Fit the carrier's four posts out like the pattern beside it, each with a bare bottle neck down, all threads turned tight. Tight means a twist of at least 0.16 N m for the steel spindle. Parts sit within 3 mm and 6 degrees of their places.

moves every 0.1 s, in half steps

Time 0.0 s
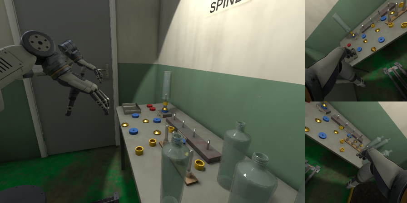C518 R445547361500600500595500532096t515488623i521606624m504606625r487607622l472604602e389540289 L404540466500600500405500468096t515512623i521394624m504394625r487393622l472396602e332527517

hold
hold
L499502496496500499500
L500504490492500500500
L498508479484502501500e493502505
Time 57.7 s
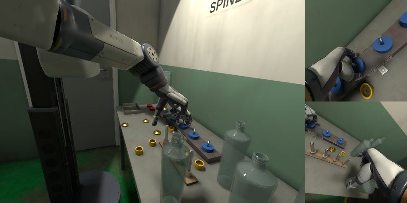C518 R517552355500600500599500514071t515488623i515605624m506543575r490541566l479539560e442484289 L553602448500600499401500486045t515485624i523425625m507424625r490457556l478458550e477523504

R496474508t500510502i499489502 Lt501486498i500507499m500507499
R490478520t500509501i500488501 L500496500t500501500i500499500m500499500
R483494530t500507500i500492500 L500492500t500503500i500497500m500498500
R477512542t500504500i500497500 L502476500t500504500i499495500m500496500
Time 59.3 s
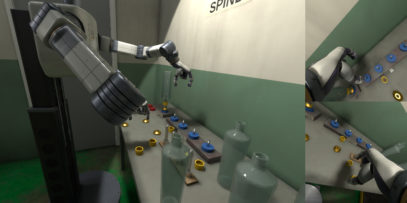C518 R485574412501600500599499514050t515502625i515592626m506543575r490540566l478539560e480525327 L546537455500600499401500486070t515496624i523411625m507410625r490459566l479461559e479492525

R436554617 L449428559
R434554615 L451460555
R436554615e480572632 L457478549
R436554613e472560628 L459492549
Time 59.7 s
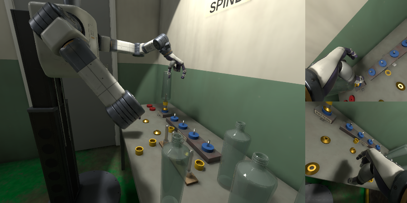C518 R471586436502600500599498514050t515502625i515592626m506543575r490540566l478539560e479541353 L536527466500600499401500486070t515496624i523411625m507410625r490460566l479461559e472488536

R442552609e466548617 L455496555
R444546597e462540603 L439496571
R453538583e464530585 L424492587
R461530565e471520565 L412490602
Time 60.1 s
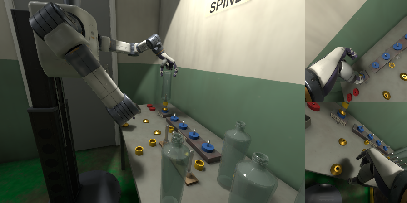C518 R461594454502600500599498514050t515502625i515592626m506543575r490540566l478539560e472549373 L524525480500600499401500486070t515496624i523411625m507410625r490460566l479461559e461487548

R471526553502500498500 L406490608
R477528542 L402490612
R483534532 L404490612
R488542520 L404490612
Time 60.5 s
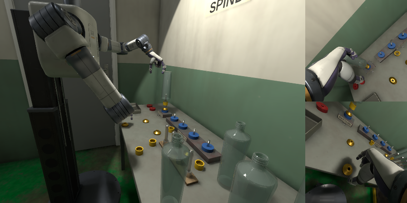C518 R457600461502600500599498514050t515502625i515592626m506543575r490540566l478539560e467552382 L506523501500600499401500486070t515496624i523411625m507410625r490460566l479461559e434485563

R494544510 L404490614
R498532502 L404490612
L406490610
L414490600
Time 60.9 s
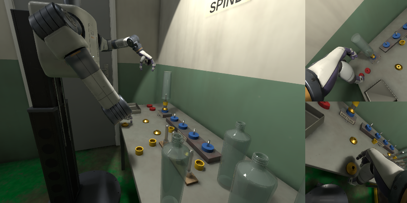C518 R457605462502600500599498514050t515502625i515592626m506543575r490540566l478539560e464553382 L488522522500600499401500486070t515496624i523411625m507410625r490460566l479461559e400480567

L424492587e356482475
L441494569
L455496555
L463504545
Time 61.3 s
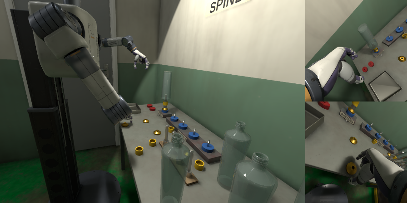C518 R457605462502600501599498514050t515502625i515592626m506543575r490540566l478539560e465553382 L477520534500600499401500486070t515496624i523411625m507410625r490460566l479461559e377477562

L467514539
L471538533
L476560528
L484568518502500500500
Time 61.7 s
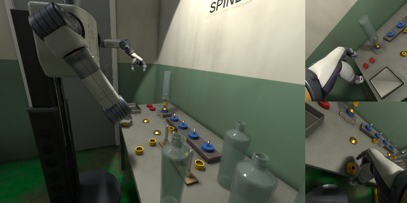C518 R457605462502600501599498514050t515502625i515592626m506543575r490540566l478539560e465553382 L472528540500600499401500486070t515496624i523411625m507410625r490460566l479461559e368475558

L492562510
L498540502
hold
hold
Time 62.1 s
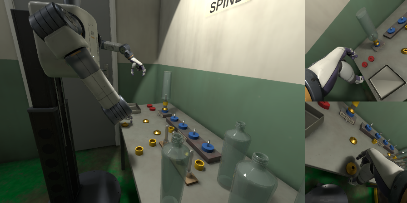C518 R457605462502600501599498514050t515502625i515592626m506543575r490540566l478539560e465553382 L471535541500600500401500486070t515496624i523411625m507410625r490460566l479461559e367474558

L500500500
hold
R500508502t500503498i500497497
R500524502t500504496e500500504
R500536502t500505494i500495493
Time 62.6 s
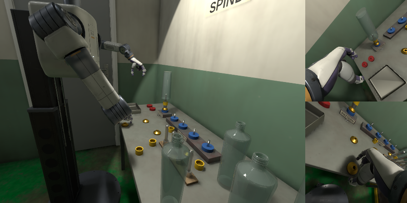C518 R457608462502600500599498514045t515506622i515588623m506543575r490540566l478539560e464553382 L471535541500600500401500486070t515496624i523411625m507410625r490460566l479461559e367474558

R500536500t500504493i500496492
R500530500t500503494i500496493
R500524500t500505491i500496493
R500518500t500505491i500495492
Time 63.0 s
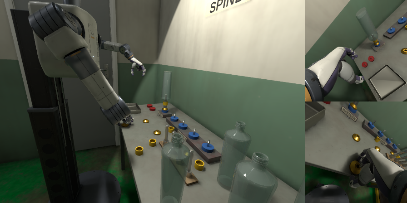C518 R457613462503600501599497514037t515512613i515583613m506543575r490540566l478539560e463554383 L471535541500600500401500486070t515496624i523411625m507410625r490460566l479461559e367474558

R498514500t500505492i501495493
R498510500t500505495i501494496
Rt501504498i501495498
Rt501501500i500499500
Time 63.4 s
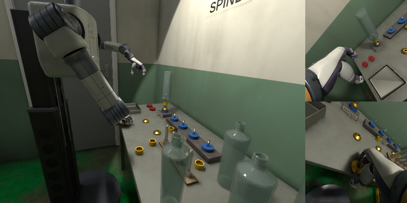C518 R457614462503600501599497514030t515515608i516577608m506543573r490540566l478539560e463554383 L471535541500600500401500486070t515496624i523411625m507410625r490460566l479461559e367474558

Rt501505499i500497499m500500499r500500499l501501499
Rt501510498i501492498m500500497r500500497l501500497
Rt501515497i502487496
Rt502516497m500500497r500500497l501500497
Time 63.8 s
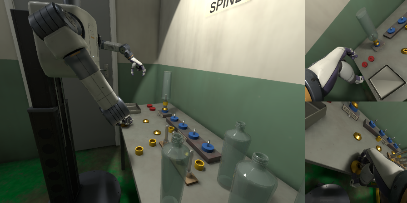C518 R456614462502600501599498514027t515516607i516574607m506543571r490540564l479539557e462554383 L471535541500600500401500486070t515496624i523411625m507410625r490460566l479461559e367474558

Rt502517495i502487496m500500497r500500497l501500497
Rt503518495m500500497r500500497
Rm500500497r500500497l500500498
Rt502517495m500500497r500500497l500500498
